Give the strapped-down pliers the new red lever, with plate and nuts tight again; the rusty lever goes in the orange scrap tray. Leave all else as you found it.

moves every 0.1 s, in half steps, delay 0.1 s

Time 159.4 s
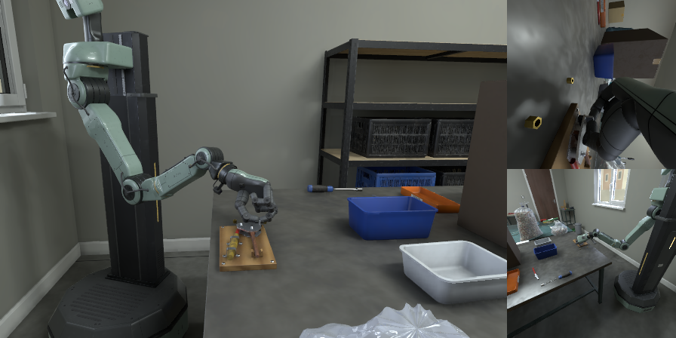C513 R502580447515564425599489509000t523546628i526564630m508552583r487548574e395579521

R500480502
R502474502m500500496r500501497
R510470503
R527472503m500501498r500501497
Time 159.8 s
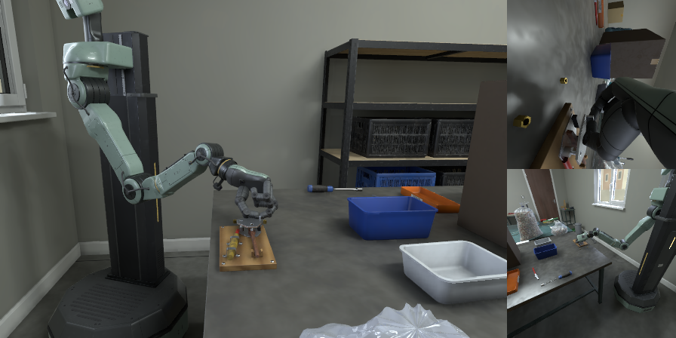C513 R502577447515564425599488509000t522546628i526564630m508552580r487549571e396578520

R551482504
R577494507m500502499r500501498
R588508509
R584526510
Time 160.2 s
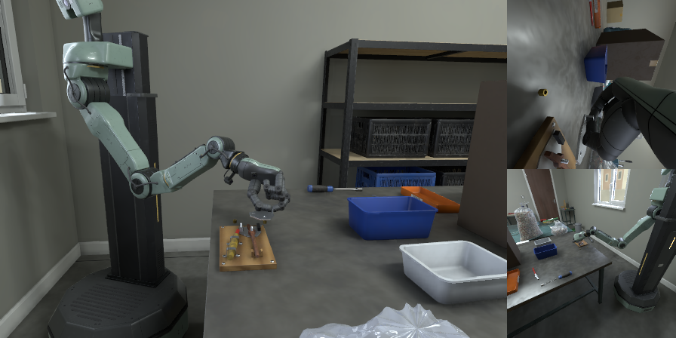C513 R511572448514564425599489509000t522546628i526564630m508552577r487550568e405572519

R569540508
R545550505
R525550505
R508540503
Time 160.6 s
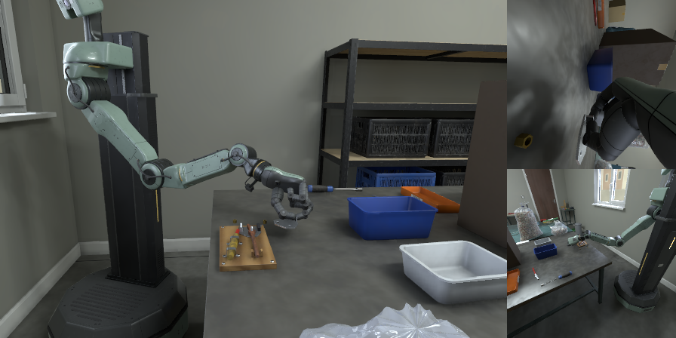C513 R528580450514564424599489509000t522546628i526564630m508554576r487551567e413564519

R500524500
R498514500
R498508500
R500502500
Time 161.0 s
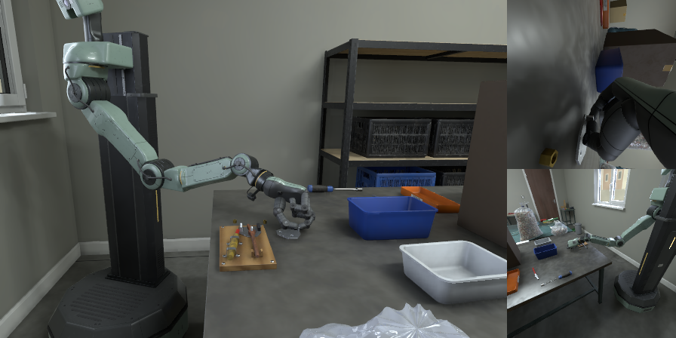C513 R529586450514564424599489509000t522546628i526564630m508554576r487551567e413565520

hold
hold
Rt502509496i501492495r500501500
Rt500503499i500497499
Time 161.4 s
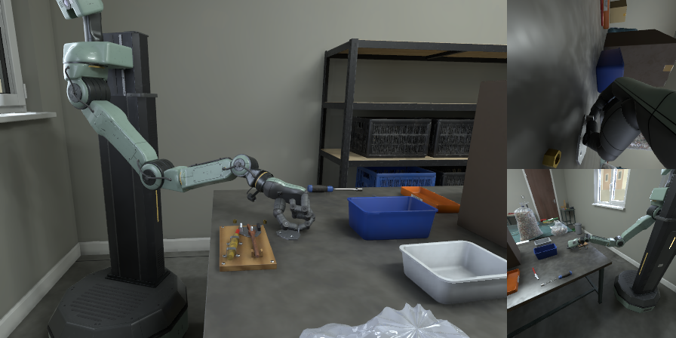C513 R529587450514564425599489509000t522546628i526564630m508554576r487551567e413565520

Rt500499500i500501500r500499500
Rr500499500
Rt500499500
Rt500499500i500501500
